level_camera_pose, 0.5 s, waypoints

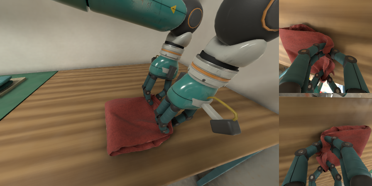R 72 213 152, -24 97 7, -94 -21 -26, 0, tips 0 -10 145, 12 4 146, -12 6 148. L 45 212 258, -26 96 -9, 93 28 25, 0, tips 0 12 145, 12 -4 146, -12 -5 147. Base. Head 7 36. Camera 255, 0 58 81, 100 0 0
R518553288476597507406479474000t500500500i500500500m500500500 L511553314474596491593528525000t500500500i500500500m500500500 B500500500 E500500

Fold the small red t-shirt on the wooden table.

R516546288487599508404490473000t500526485i500481490m500477487 L508545314489599492596512526000t500473485i500520489m500522488 E499500
